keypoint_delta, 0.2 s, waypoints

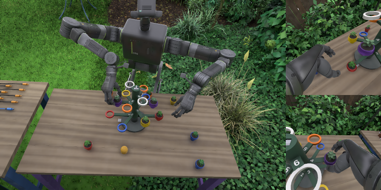R -96 783 665, 35 92 -19, -49 0 -87, 60, tips 15 9 124, 24 84 125, 6 84 125, -10 40 63, -21 39 58. L 246 817 633, -41 91 10, 23 0 97, 60, tips 15 -9 125, 24 -84 126, 6 -84 126, -10 -40 66, -21 -39 60. Base. Camera 998, 5 74 67, 100 -7 0

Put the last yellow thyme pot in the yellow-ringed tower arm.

R470490521501501498499499498t500501500i500500500m500500500r500500502l500500502 L499499500501500504499500496t500500500i500500500m500500500r500500500l500500500
